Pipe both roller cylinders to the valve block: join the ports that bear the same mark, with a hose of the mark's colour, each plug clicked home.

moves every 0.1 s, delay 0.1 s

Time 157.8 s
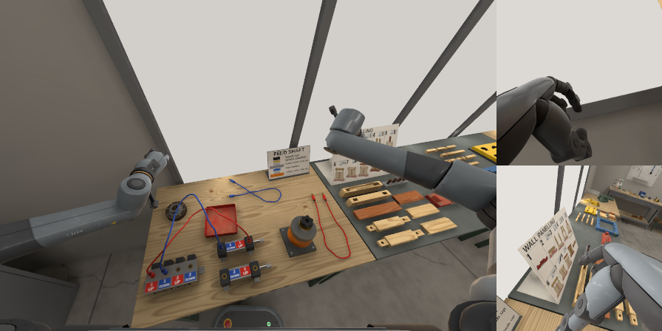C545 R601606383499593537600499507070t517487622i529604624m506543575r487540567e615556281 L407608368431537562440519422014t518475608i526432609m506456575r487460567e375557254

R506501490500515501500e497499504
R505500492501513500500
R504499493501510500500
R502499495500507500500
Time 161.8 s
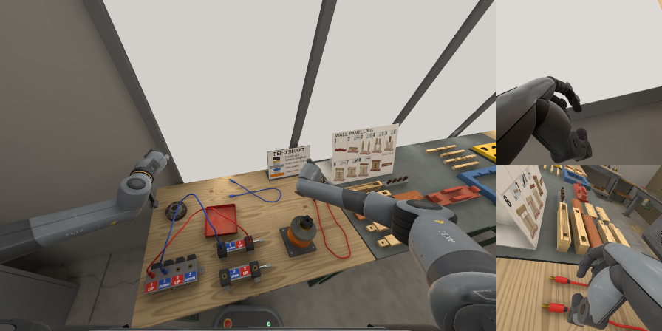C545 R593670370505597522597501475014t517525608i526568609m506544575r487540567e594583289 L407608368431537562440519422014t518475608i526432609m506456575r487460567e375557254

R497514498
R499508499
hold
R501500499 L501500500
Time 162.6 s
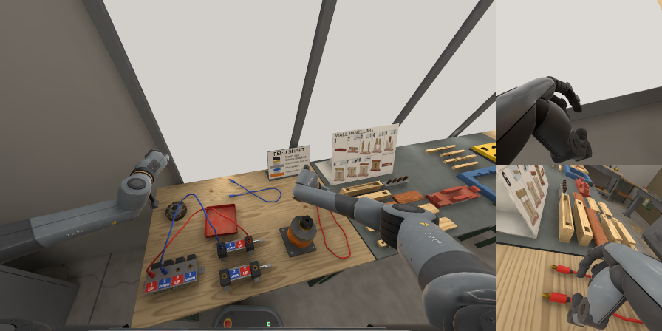C545 R592677369504598521597501476014t517525608i526568609m506544575r487540567e590587289 L407608368431537562440519422014t518475608i526432609m506456575r487460567e375558254

R505500493 L496500497500499500500 B504500507
R505500491500501501500 L492500495 B507500513
R505500490 L489500494500498500500 B508500518
R506501489499502500500 L490501494 B508500519
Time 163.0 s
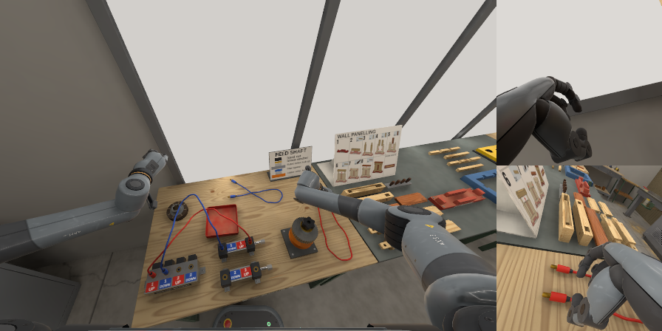C545 R593676366504598521597501475014t517525608i526568609m506544575r487540567e593587288 L405608367431537562441519422014t518475608i526432609m506456575r487460567e375556253

R509500487 L494500496500499500500 B508500516
R511499487500502500500e513495493 L500499499 B506500512
R514500488500503500500e511495494 L506500503500501500500 B503500506
R513500490500503500500 L511500505
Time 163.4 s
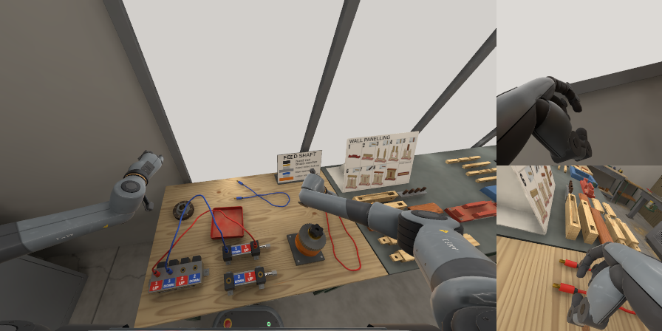C545 R597677361505598521596501472014t517525608i526568609m506544575r487540567e599586284 L403608365430537560442519421014t518475608i526432609m506456575r487460567e375555251

R510500492500502500500 L511499506500502500500
R507499495 L507499504
R503500497500501500500 L503500502
R501500499
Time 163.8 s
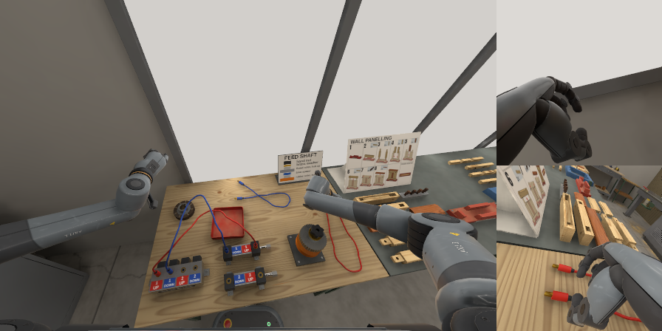C545 R601677358505598521595501469014t517525608i526568609m506544575r487540567e601585282 L406608367431537562440519422014t518475608i526432609m506456575r487460567e375557253

hold
hold
hold
R499506503499500500500
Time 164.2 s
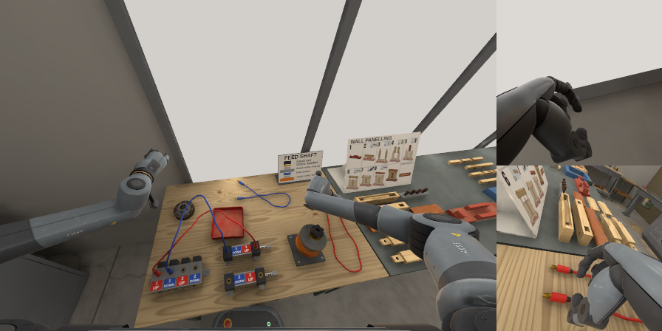C545 R602677357506598521595501469014t517525608i526568609m506544575r487540567e601585282 L406608368431538562440519422014t518475608i526432609m506456575r487460567e375558253

R498512507
R498520508499501500500
R498524508
R498521505
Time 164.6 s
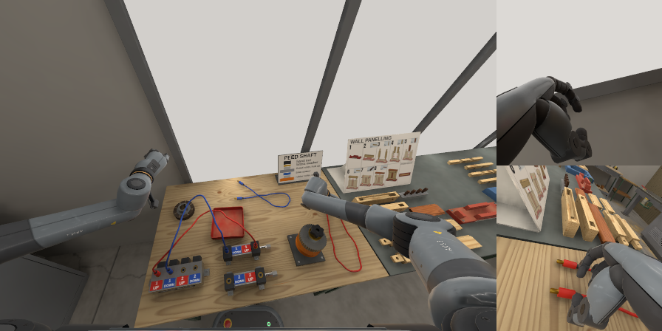C545 R601683360506598519595501468014t517525608i526568609m506544575r487540567e596588284 L406608368431538562440519422014t518475608i526432609m506456575r487460567e375558253

R499514502
R500508500
hold
hold
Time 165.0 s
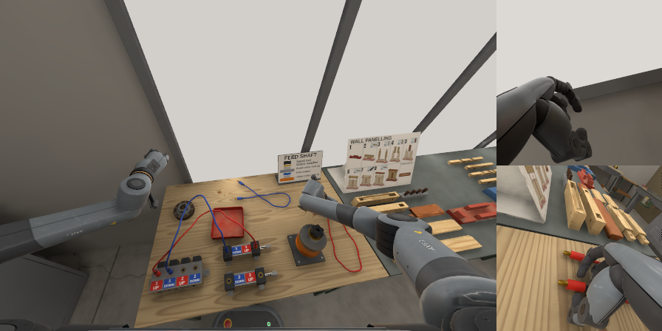C545 R601689361506598519595501468014t517525608i526568609m506544575r487540567e589592286 L406608368431538562440519422014t518475608i526432609m506456575r487460567e375558254

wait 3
Rt500499500
hold
hold
R500501500
hold
R500501500
hold
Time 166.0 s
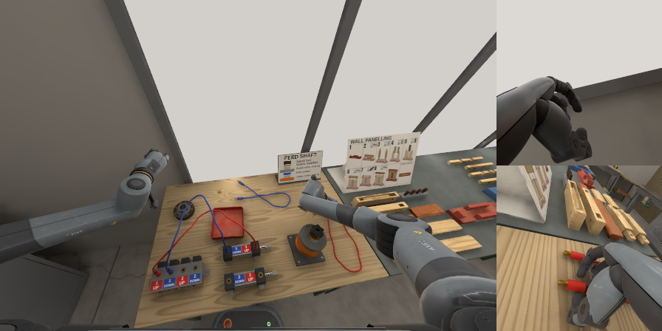C545 R601689361506598519595501468015t517525607i526568609m506544575r487540567e589592286 L406608368431537562440519422014t518475608i526432609m506456575r487460567e375558254

hold
R500502500
R500501500t500505500i500495500
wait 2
Ri500495500
Ri500495500
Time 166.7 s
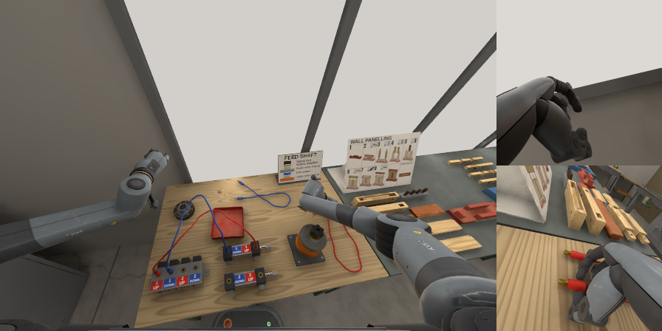C545 R601689361505598519595501468009t517529607i525563609m506544575r487540567e589592286 L406608368431538562440519422014t518475608i526432609m506456575r487460567e375558254

Rt500501500i500495500
Rt500502500i500495500
Rt500503501i500495500
Rt500501500i500498499
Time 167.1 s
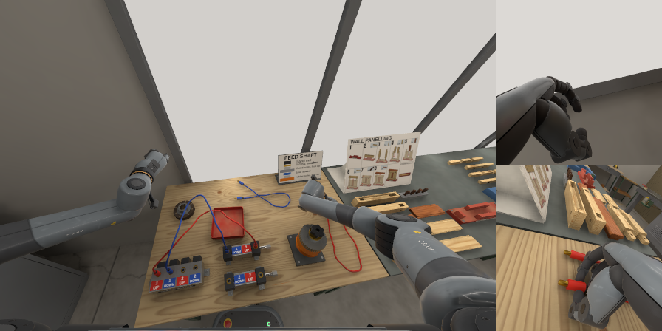C545 R601689361506598519595501468005t518530607i525558609m506544575r487540567e589592286 L406608368431538562440519422014t518475608i526432609m506456575r487460567e375558254

Rt501508497i500493495m500500497r500500497
R500502500t502514493i499488491
Rt502515493i499486491m500500497r500500497
Rt502516494i499486492m500500497r500500497
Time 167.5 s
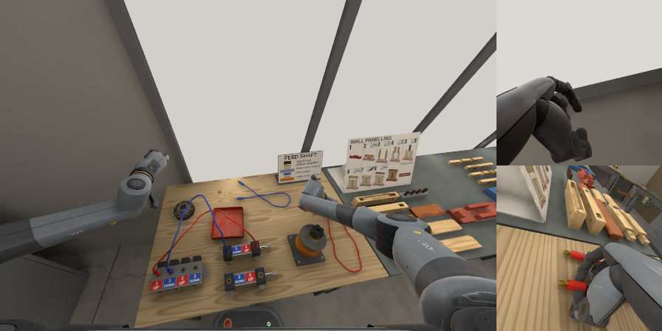C545 R601689361506598519595501468002t517532606i525556608m506544573r487541565e589592286 L406608368431538562440519422014t518475608i526432609m506456575r487460567e375558254

Rt502513495i499487494m500500497r500500497
Rt503514494i499487493m500500497r500500497
Rt504515494i499486492m500500497r500500497
Ri499486491m500500497
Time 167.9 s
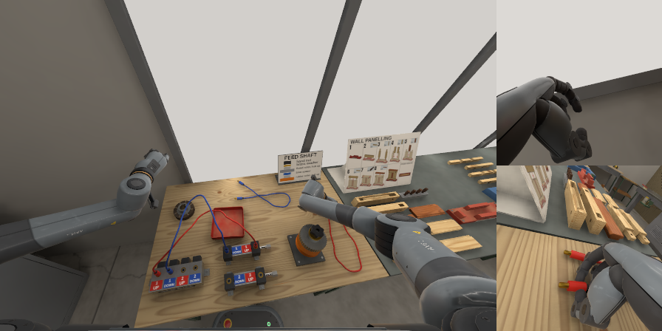C545 R601689361506598519595501468001t516532606i525556608m506544570r487541561e589592286 L406608368431537562440519422014t518475608i526432609m506456575r487460567e375558254

R500493500m500500497r500501497
R499480500
R497465500498496500500t503511495i499489494m500500497r500501498
R494452499493488500500t503508496i499492495m500500497r500501498
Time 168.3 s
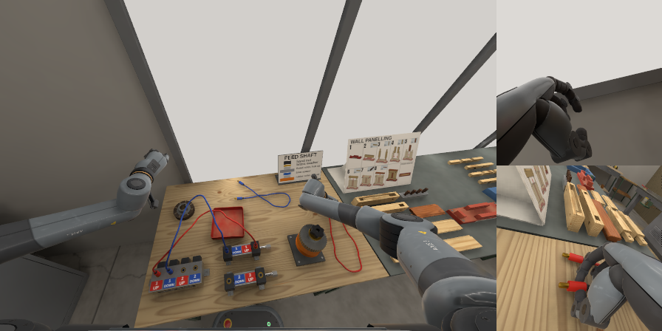C545 R601685361506598519595501468001t516533607i525556608m506544566r487541558e592590285 L406608367431538562440519422014t518475608i526432609m506456575r487460567e375558253

R491448498490482499500t504510495i499490494e529469498
R488452498488478498500t504512495i499489493m500501499r500501499e523469500
R486460497486475497500t504514494i499487492e516474501
R484465496486475496500t504516493i499486491e511478502
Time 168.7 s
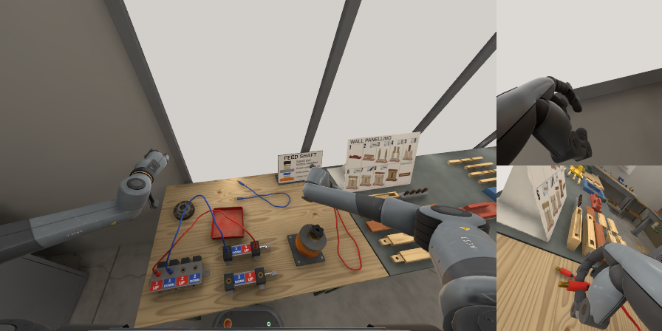C545 R597665360504600508600497492002t516532607i525556608m506544563r486542556e604579284 L406608368431537562440519422014t518475608i526432609m506456575r487460567e375558254

R483468496487475494500
R482471496488475493500
R482474495489476493500t504513494i499487493
R482476495489476492500t504509496i500491495m500500499
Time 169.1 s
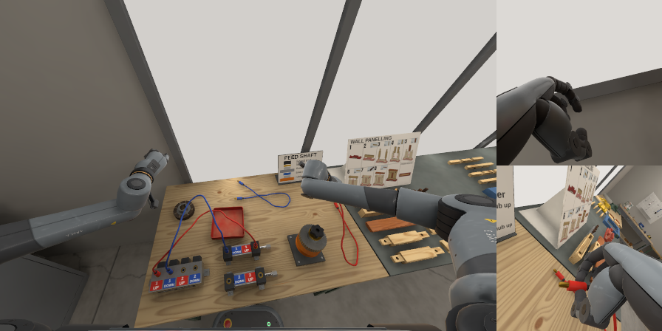C545 R590650357513599491595490531002t516533607i525556608m506545563r486543556e608570284 L406608368431537562440519422014t518475608i526432609m506456575r487460567e375558253

R481478495490475491500t503506498i499494497
R481480495491475490500e500487505
R481482494493476489500e500486505
R480483494494476488500m500500501
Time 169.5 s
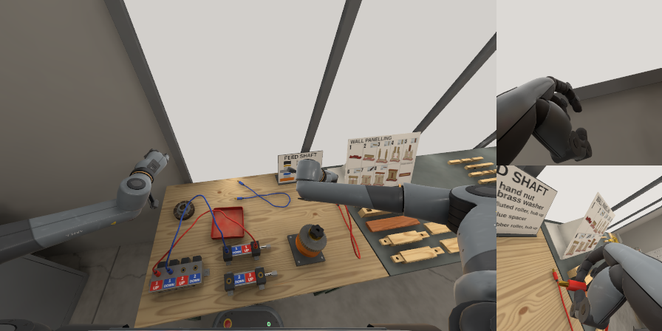C545 R582640355531594485575486565003t517532607i525556609m506545563r486543556e609564286 L406608368431537562440519422014t518475608i526432609m506456575r487460567e375558253

R479484493495476488500
R479484492496476488500
R478485491497475487500
R476485491498475487500
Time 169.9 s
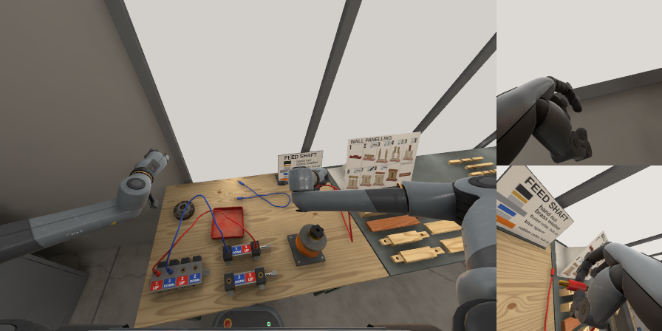C545 R574633352552585493543481588003t517531607i525556609m506545563r486543556e609560287 L406608368431538562440519422014t518475608i526432609m506456575r487460567e375558253

R475485490499476487500t503508496i500493496e497491505
R473485489501476487500t502508497e496490506
R471486487502475487500
R469487486503475487500t502508497
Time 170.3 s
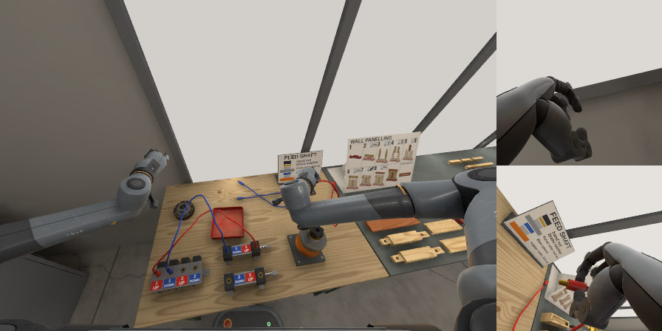C545 R564626348567573515503477597003t517531607i525556609m506545563r486543556e608556289 L406608368431537562440519422014t518475608i526432609m506456575r487460567e375558253

R465488483505476487500
R460487481506476488500t502510496i499491495e487499512
R460489482506479490500t502508496i499493496e485499514
R466491485505484493500t502510496i499491495e486501512
